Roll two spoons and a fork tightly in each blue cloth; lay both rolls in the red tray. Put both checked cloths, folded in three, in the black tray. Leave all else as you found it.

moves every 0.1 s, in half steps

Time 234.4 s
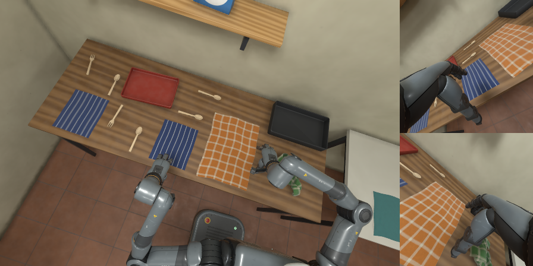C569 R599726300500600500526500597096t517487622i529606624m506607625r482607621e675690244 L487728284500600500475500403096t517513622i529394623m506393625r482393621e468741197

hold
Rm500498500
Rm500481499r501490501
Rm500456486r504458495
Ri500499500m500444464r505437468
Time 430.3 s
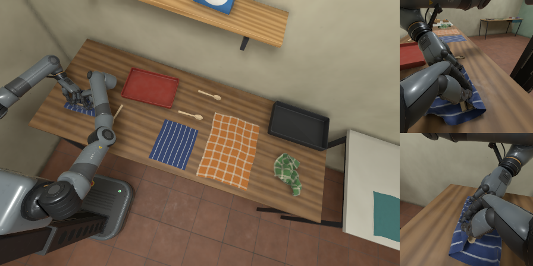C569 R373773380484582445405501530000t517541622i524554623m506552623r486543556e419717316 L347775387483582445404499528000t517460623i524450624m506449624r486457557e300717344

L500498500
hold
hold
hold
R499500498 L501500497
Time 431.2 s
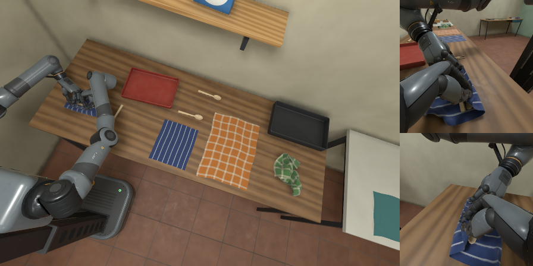C569 R373773379484582445405501530000t517541622i524554623m506552623r486543556e421719316 L347774387483582445404499528000t517460623i524450624m506449624r486457557e298718344

R498500485 L496500486 B507500500
R496500482 L496500482 B508500500
R495500480 L495498480 B510500500
R496500479 L494500478 B511500500
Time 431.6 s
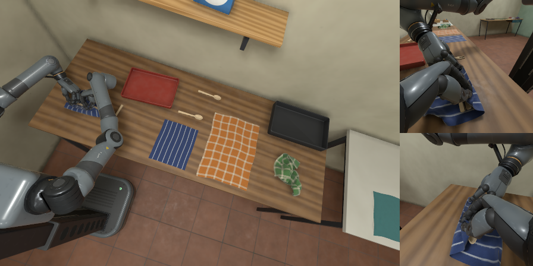C569 R373773379484582445405501530000t517541622i524554623m506552623r486543556e426724316 L347774386483582445404499528000t517460623i524450624m506449624r486457557e293721345

R495500477 L494500478 B512500500
R494500475e523516481 L496500474 B513500500
R495500473 L495500473 B514500500
R494500471 L494500471 B515500500
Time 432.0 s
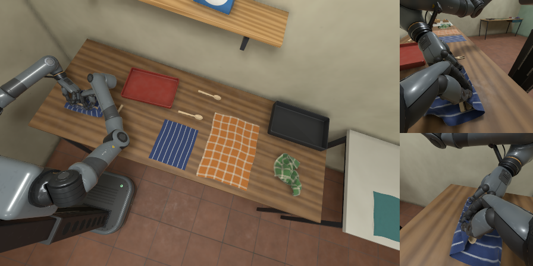C569 R373773379484582445405501530000t517541622i524554623m506552623r486543556e432728317 L347774386483582445404499528000t517460623i524450624m506449624r486457557e288724347

R493500469 L491500470 B515500500
R493500469 L490500469 B516500500
R492500468 L492500468 B516500500
R492500468 L493500466e468506482 B517500500
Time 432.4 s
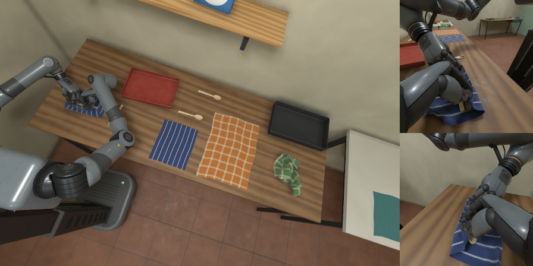C569 R372773379484582445405501530000t517541622i524554623m506552623r486543556e437732318 L347774386483582445404499528000t517460623i524450624m506449624r486457557e283727350

R493500466 L493500466 B517500500
R494500468 L492500468 B517500500
R492500468 L492500468 B517500500
R492500468 L492500468 B517500500
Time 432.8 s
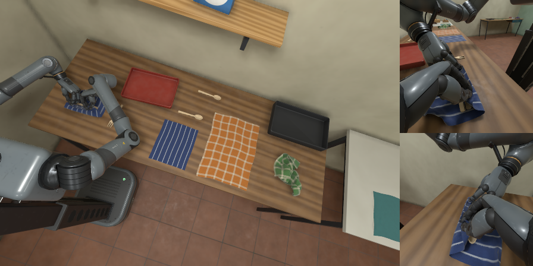C569 R373773379483582445405501530000t517541622i524554623m506552623r486543556e442735320 L347774386483582445404499528000t517460623i524450624m506449624r486457557e279729353

R493500466 L492500468 B516500500
R493500469 L493500469 B515500500
R493500469 L493500469 B515500500
R494500471 L491500470 B515500500
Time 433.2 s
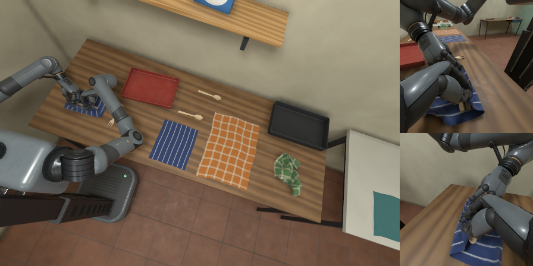C569 R373773379484582445405501530000t517541622i524554623m506552623r486543556e446738322 L347774386484582445404499527000t517460623i524450624m506449624r486457557e275730355

R495500473 L493500474 B514500500
R494500475 L494500475 B513500500
R494498475 L494500475 B512500500
R495498477 L495498477 B511500500
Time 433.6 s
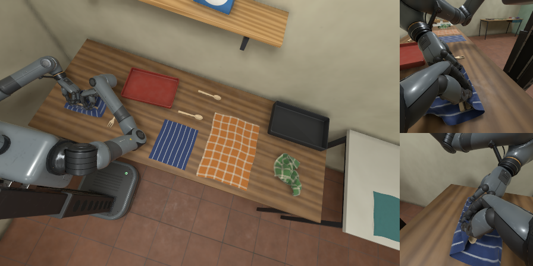C569 R373773379483582445405501530000t517541622i524554623m506552623r486543556e449740324 L347774386484582445404499528000t517460623i524450624m506449624r486457557e273730357

R496500482 L496498482 B510500500
R497500483 L495500484 B509500500
R496500486 L496500486 B507500500
R497500488 L497500488 B506500500
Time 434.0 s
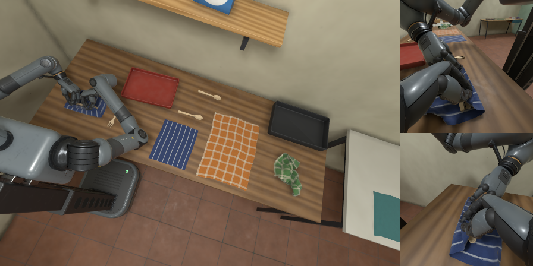C569 R373773379483582445405501530000t517541622i524554623m506552623r486543556e450741325 L347774387484582445404499527000t517460623i524450624m506449624r486457557e272731359

R498500489 L498500489 B504500500
R499500494 L499500494 B503500500
hold
hold
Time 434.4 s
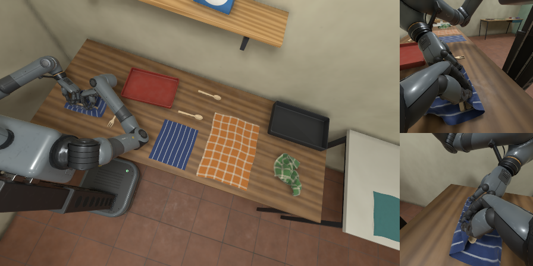C569 R373773379483582445405501530000t517541622i524554623m506552623r486543556e451741325 L347774387484582445404499527000t517460623i524450624m506449624r486457557e271731359

hold
R500500500496500500500 L500500500496500500500
R501500502492500503500 L501500502492500503500
R502500503486500504500 L502500503486500504500
